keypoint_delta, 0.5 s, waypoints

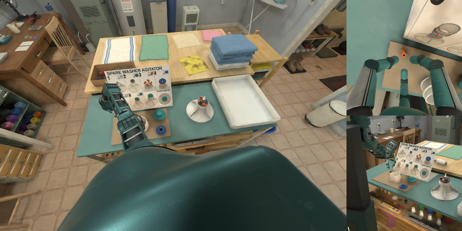R -391 692 426, 1 100 -1, 100 -1 -6, 30, tips 0 -23 153, 21 12 152, -20 12 152. Camera 767, 0 86 50, 100 0 0

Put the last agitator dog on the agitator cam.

R497545500503500503494501503t500500500i500500500m500500500
